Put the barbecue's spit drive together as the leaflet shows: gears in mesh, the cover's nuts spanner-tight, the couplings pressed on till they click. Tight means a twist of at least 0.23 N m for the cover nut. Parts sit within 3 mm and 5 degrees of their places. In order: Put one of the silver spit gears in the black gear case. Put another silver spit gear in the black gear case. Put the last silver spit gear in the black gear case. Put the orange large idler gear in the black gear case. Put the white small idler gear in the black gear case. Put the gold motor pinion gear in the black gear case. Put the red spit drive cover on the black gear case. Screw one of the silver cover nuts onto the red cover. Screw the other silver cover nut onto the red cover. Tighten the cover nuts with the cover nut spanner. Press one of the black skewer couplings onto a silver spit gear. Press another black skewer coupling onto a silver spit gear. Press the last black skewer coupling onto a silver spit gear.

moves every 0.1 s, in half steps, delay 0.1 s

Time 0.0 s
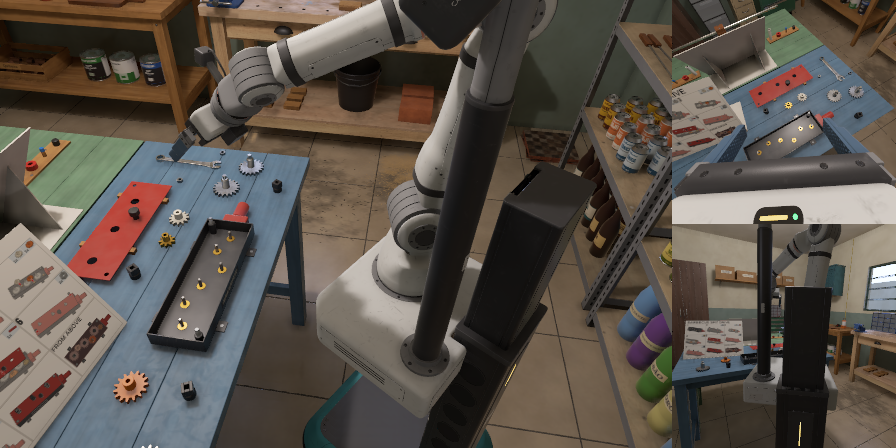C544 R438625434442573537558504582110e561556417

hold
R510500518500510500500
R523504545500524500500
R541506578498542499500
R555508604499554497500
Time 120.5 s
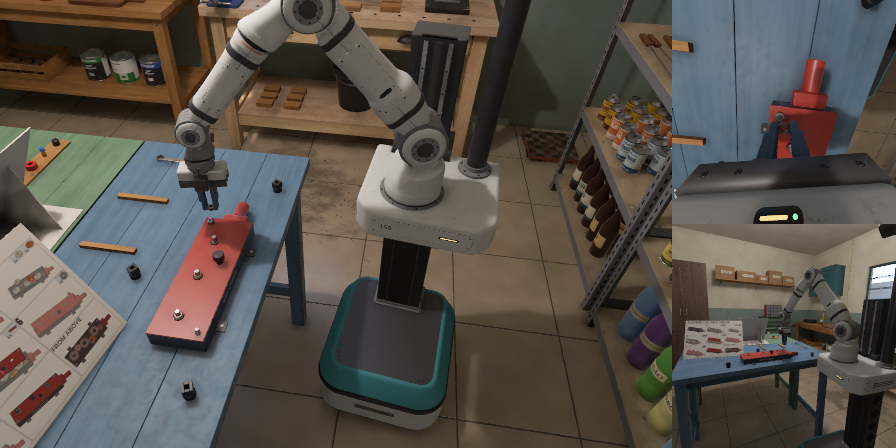C544 R424702470500600501598500517016e489577477

R514500384497422501500
R514500384498424499500
R514500381498424499500
R514500381498424499500
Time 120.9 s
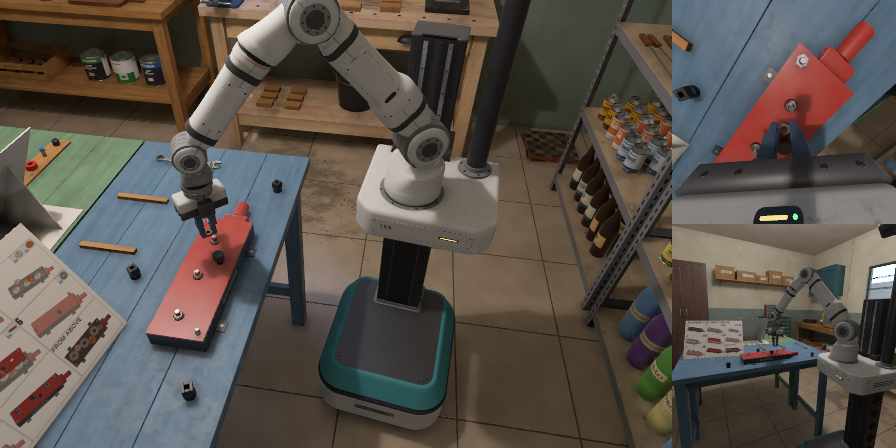C544 R427702446500600501576499566016e490579465

R514500381498424499500
R515498382499424502500
R514500381499424502500
R514500384498424499500
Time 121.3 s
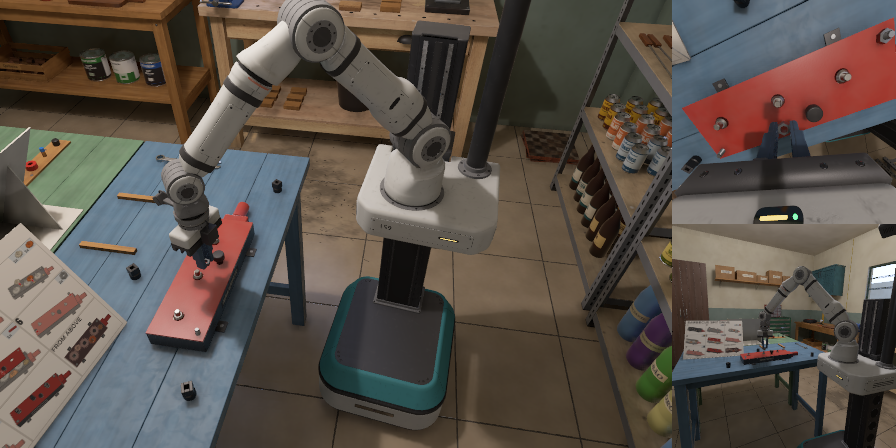C544 R430702422500600501531500595016e491582453

R514500384498424499500
R513502385498426499500
R512504394497432501500
R509520425498452499500
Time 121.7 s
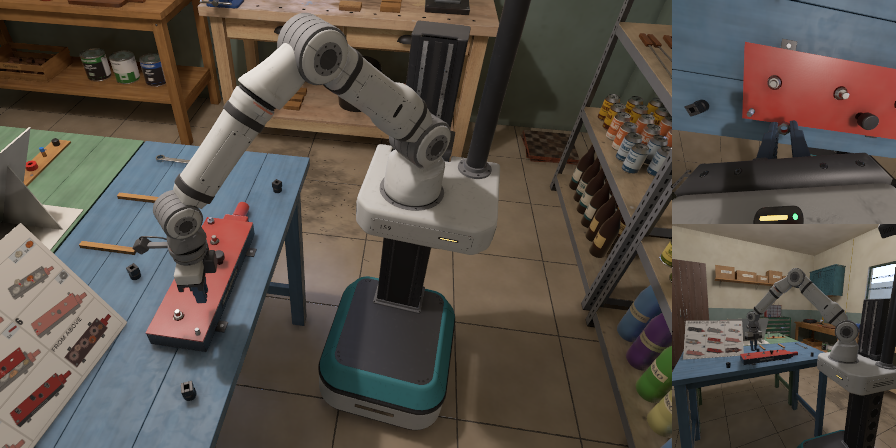C544 R433702399500600501480500598016e492588441

R506532461500474500500
R501526487500490500500
R499510497
hold
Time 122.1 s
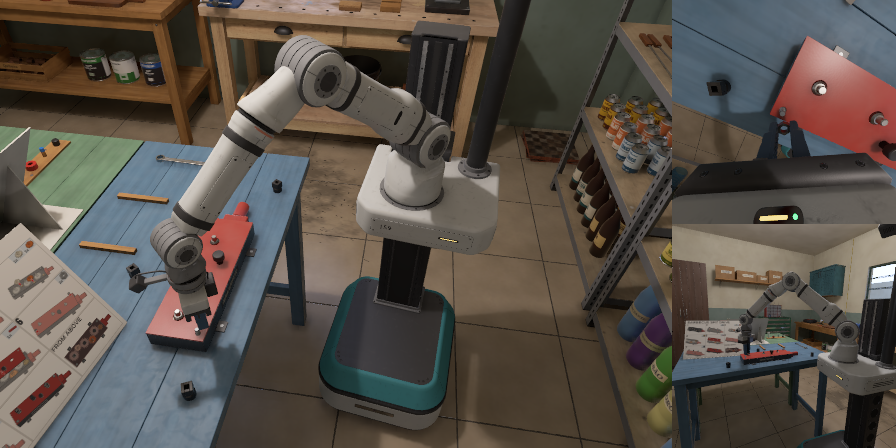C544 R434707391500600500463500593016e491592438

hold
hold
R497500501
R494502498
R490504496
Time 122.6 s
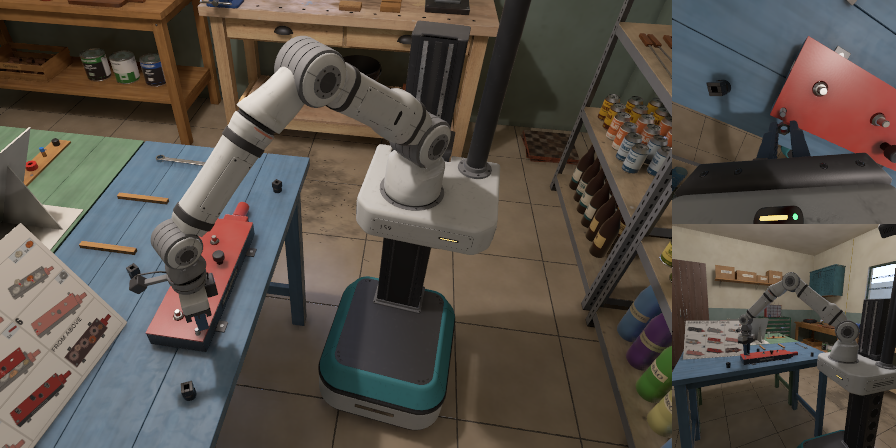C544 R433707391500600500463500593016e490592438

R490504496
R490504496
R490504496499500502500
R490504496
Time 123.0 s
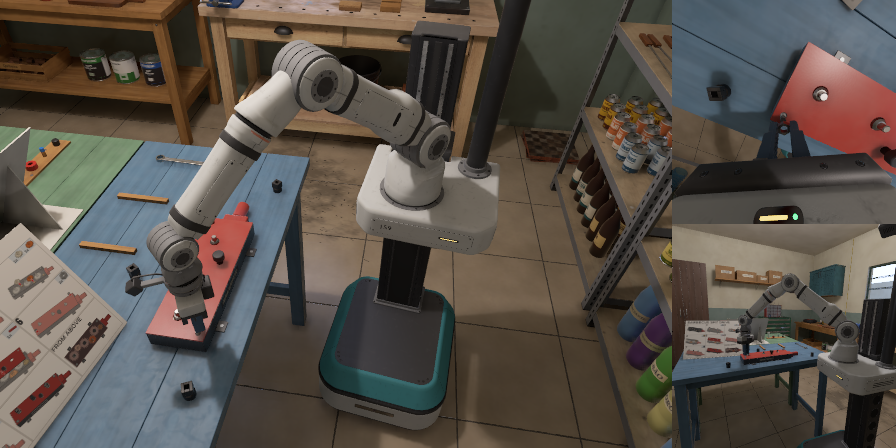C544 R431708390500600500463500593016e489594437

R492506497
R494508498
R497510498
R498510499
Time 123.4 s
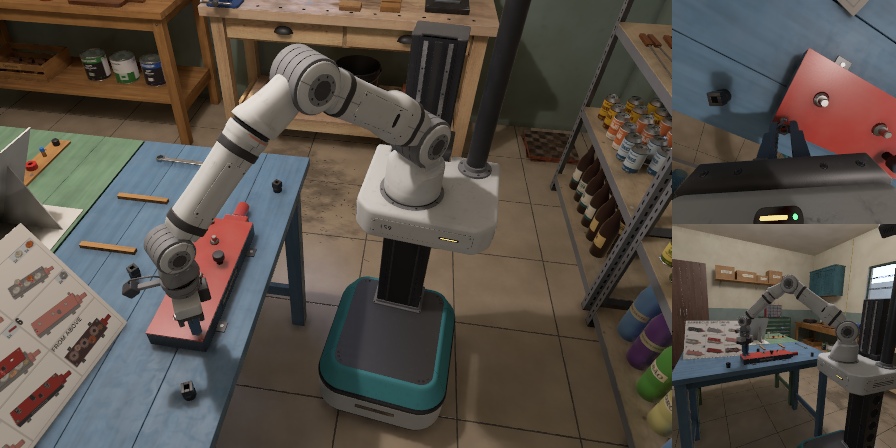C544 R430710390500600500463500593016e488595436

R500510500
R502514501
R502518501
R498500499
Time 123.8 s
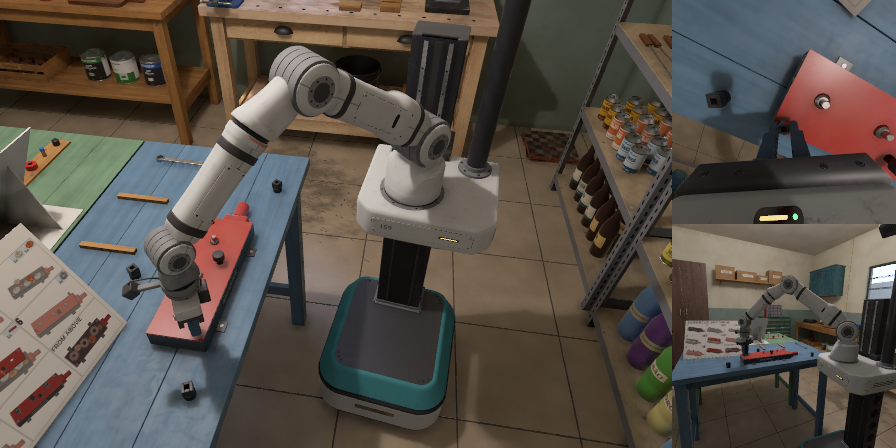C544 R430710390499600500463500593016e488596436

R500500500
hold
hold
hold
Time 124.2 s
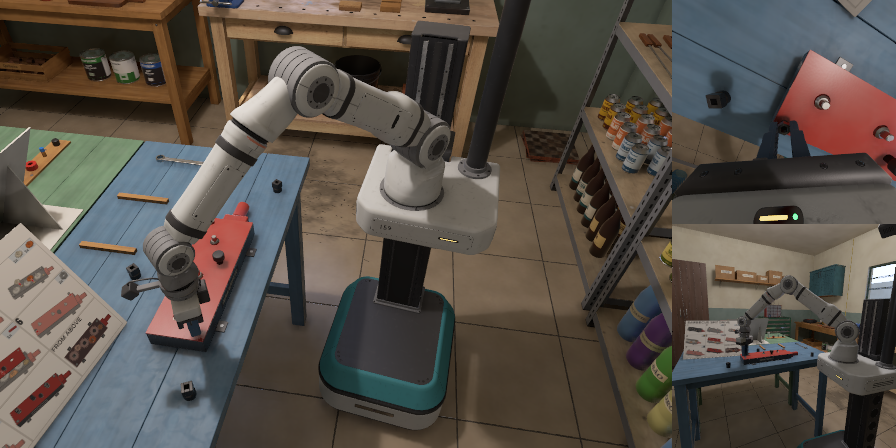C544 R430710390500600500463500593016e488596436

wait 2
R500504500
hold
R502506501
hold
R500506500
hold
R502508501
R501508503
R502506501
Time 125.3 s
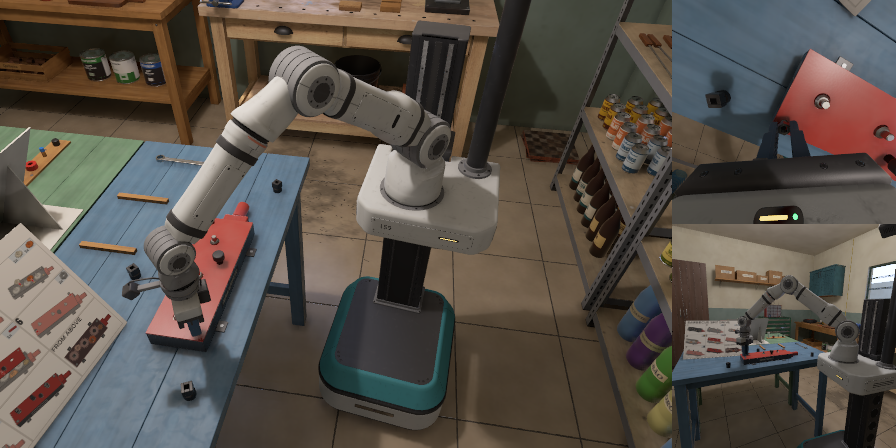C544 R430710390499600500463500593016e488595436

hold
R503506499
hold
R501508498
hold
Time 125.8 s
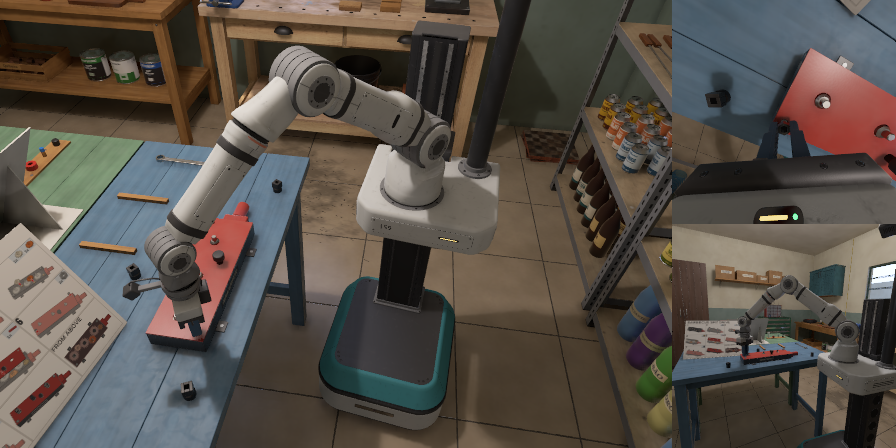C544 R430711390500600500463500593016e488596436

hold
R498502499
R500504500
R500508500
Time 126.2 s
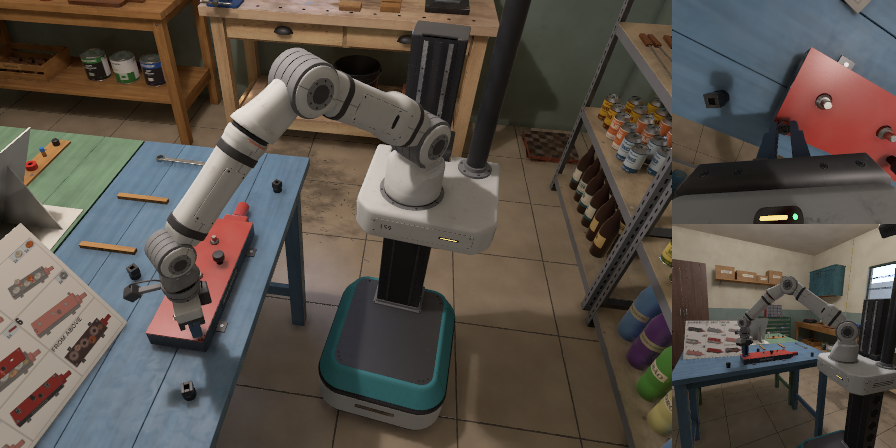C544 R430712390500600500463500593016e488596436

R500508500
R500510500
R500508500
R500508500
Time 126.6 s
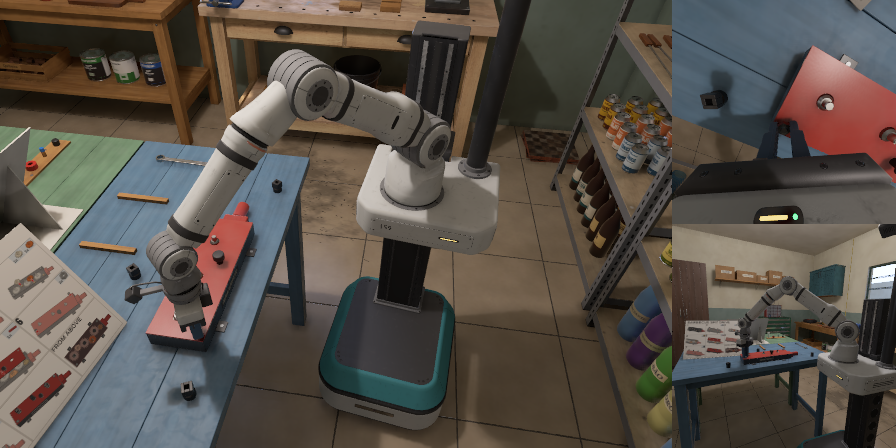C544 R430713390500600500463500593016e487597436

R500510500
R500512500
hold
R500510500501500498500
hold
R502510501
R502508501
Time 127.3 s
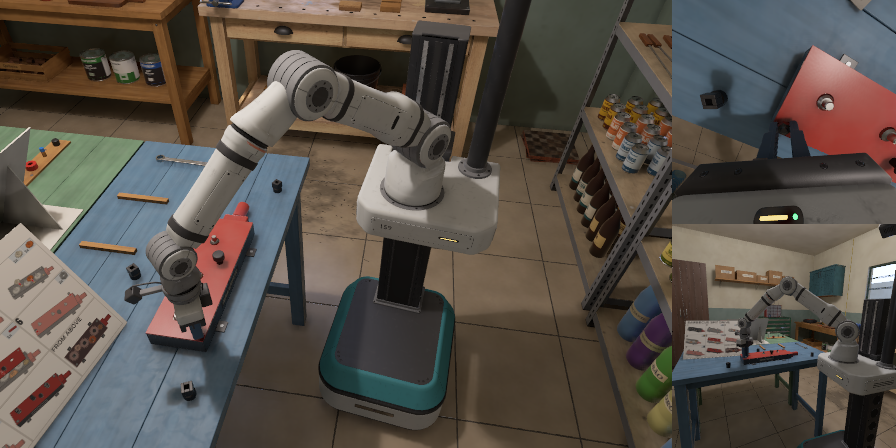C544 R430713390500600500463500593016e487597436

R498500499500500500500
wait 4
R498500499500546500500
R498502499500590500500
R498502499500616500500
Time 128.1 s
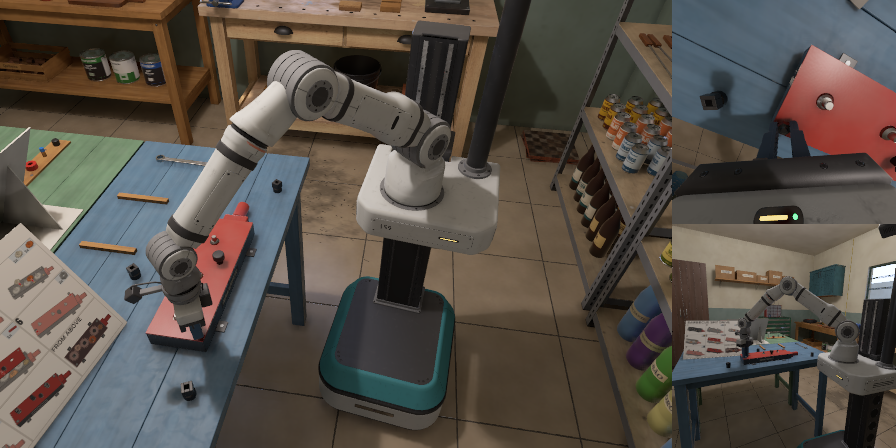C544 R430713390500600500481500598016e487597436

R498502499500618500500
R498502499502620501500
R498502499502620501500
R498502499502620501500
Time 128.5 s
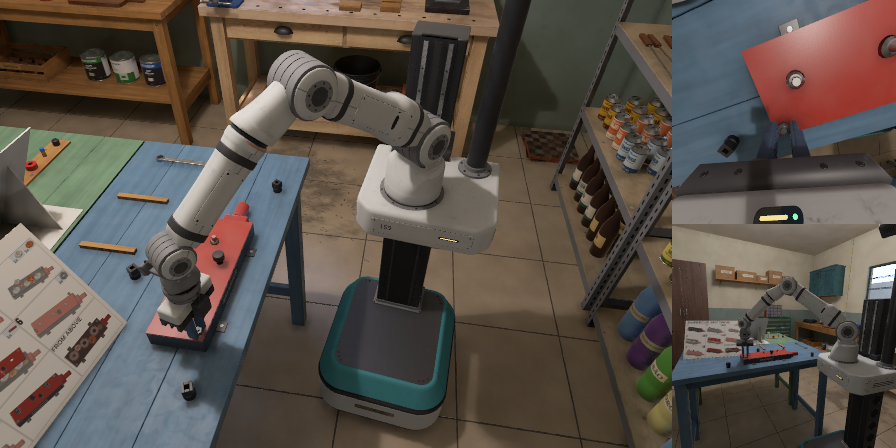C544 R430713390500600500558500582016e487597436

R498502499500620500500
R498502499501620503500
R498502499502620501500
R498502499500620500500
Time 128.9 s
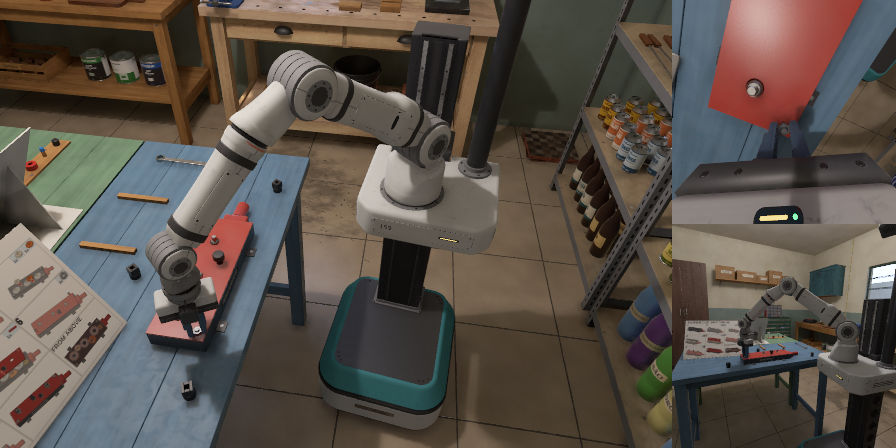C544 R430713390500600500599500514016e487597435

R498502499499620502500
R498502499500620500500
R498502499500620500500
R498502499502620501500
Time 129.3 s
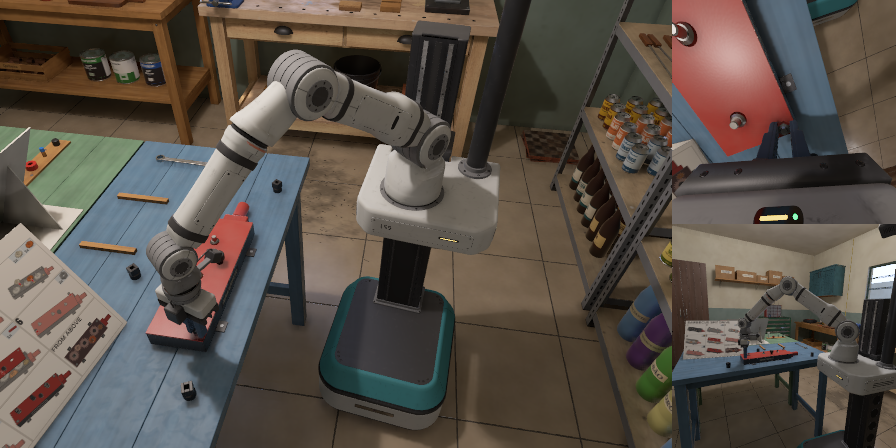C544 R430713390501600500577500437016e487597436

R498502499502620501500
R498502499502620501500
R498502499501620503500
R498502499501618503500
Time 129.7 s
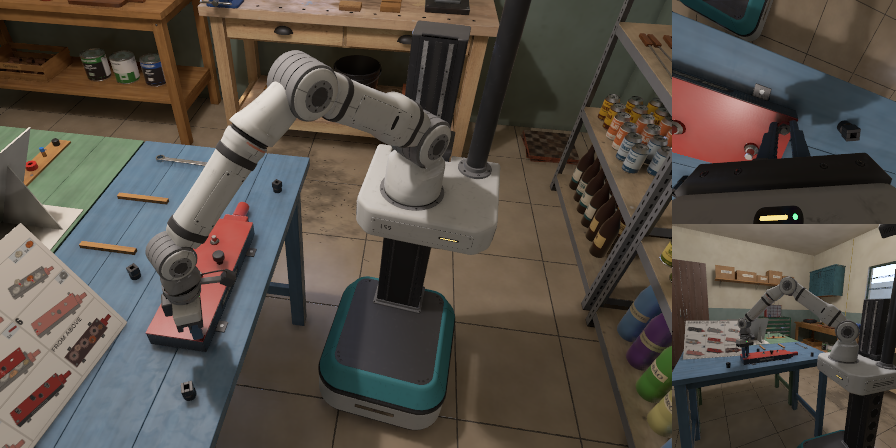C544 R430713390501600500507500400016e487597435

R498502499499618502500
R498502499500620500500
R498502499500620500500
R498502499502618501500
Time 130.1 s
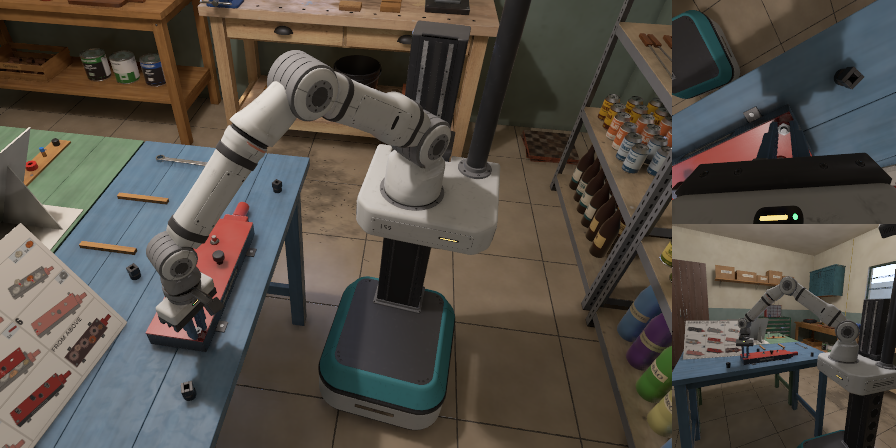C544 R430713390500600500432500427016e487597435

R498502499502618501500
R498502499501618503500
R498502499499620502500
R498502499502620501500
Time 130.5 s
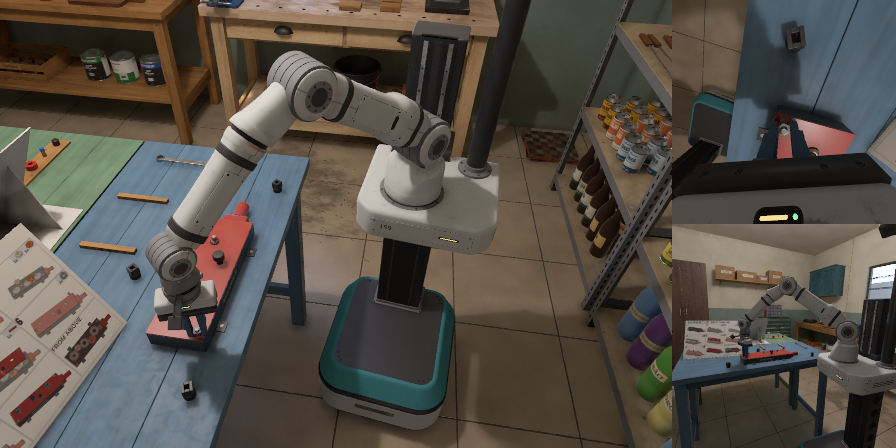C544 R430713390500600500400500500016e487597435

R498500499502610501500
R498500499499572502500
R498500499499530502500
hold
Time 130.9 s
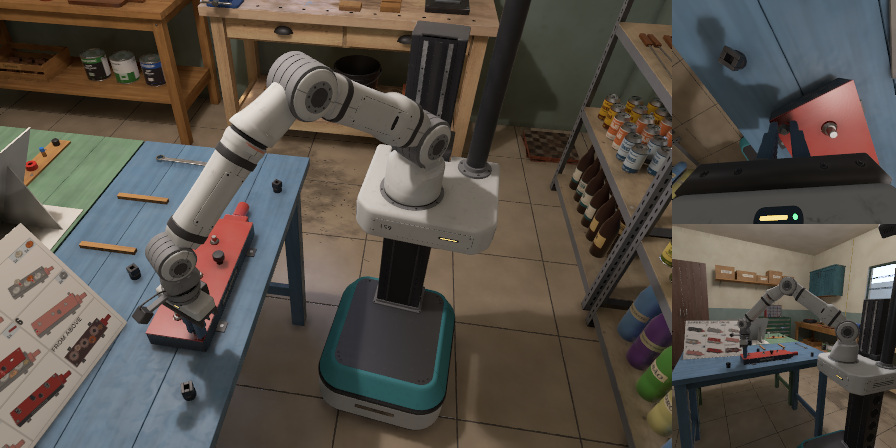C544 R430713390500600500419500559016e487597435

R498500499500500500500
hold
hold
R500500500
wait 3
R500500500500500500511
hold
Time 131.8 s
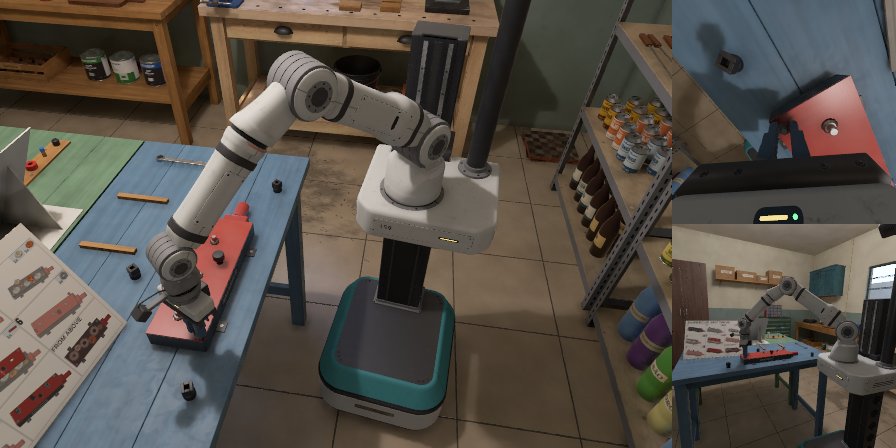C544 R430713390500600500420500559016e487597435

hold
hold
R500500500500484500500
R500500500500442500500
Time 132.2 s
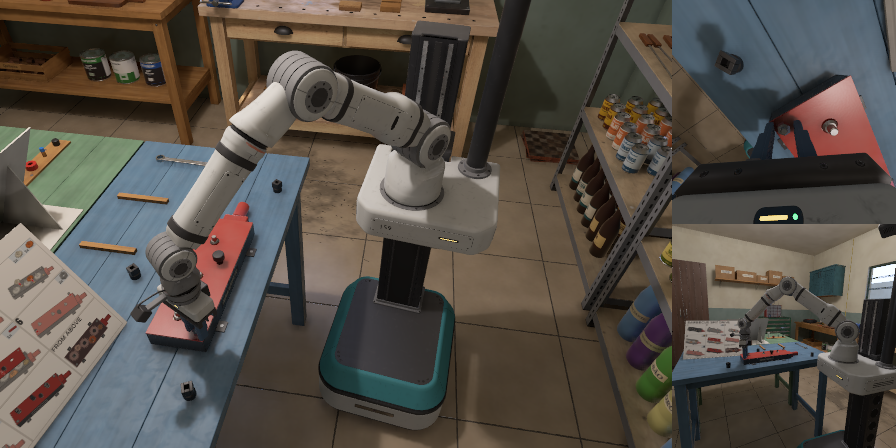C544 R430713390500600500418500557027e487597435

R500500500500404500500
R500500500500386500500
R500500500498384499500
R500500500498384499500
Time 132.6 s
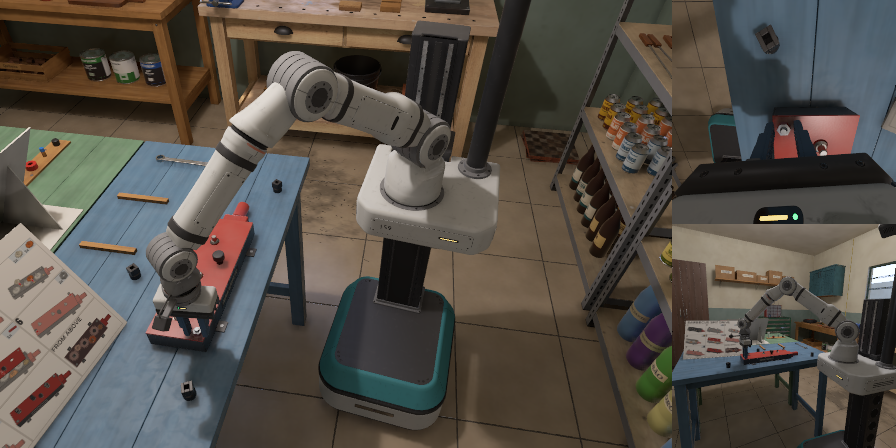C544 R430713389500600500401500489027e487597435

R499500502500384500500
R499498502500384500500
R500498500500384500500
R500500500498384499500
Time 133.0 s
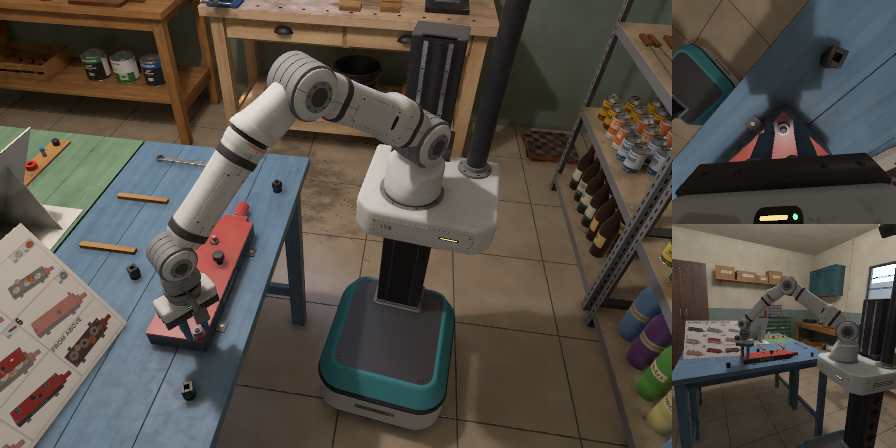C544 R430713390500600500439500421027e487597435

R500500500500382500500
R500500500501384498500
R500500500501384498500
R500500500500384500500
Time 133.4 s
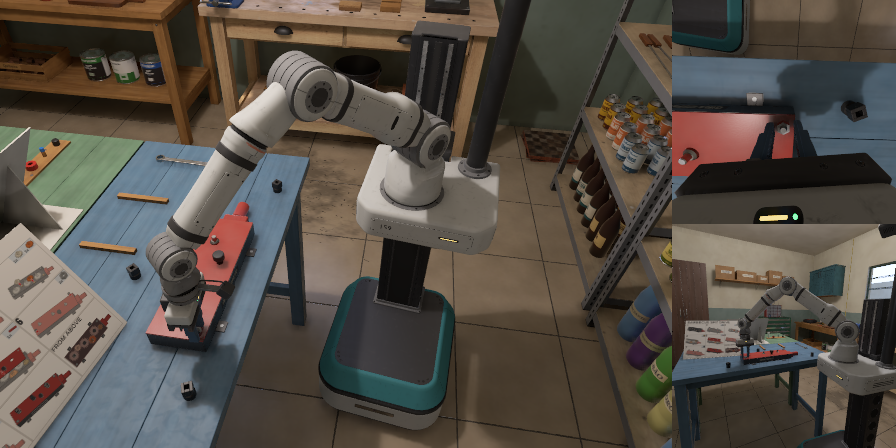C544 R430714390500600501515501401027e487597435

R500500500498384499500
R500498500498384499500
R500500500500384500500
R500500500500384500500
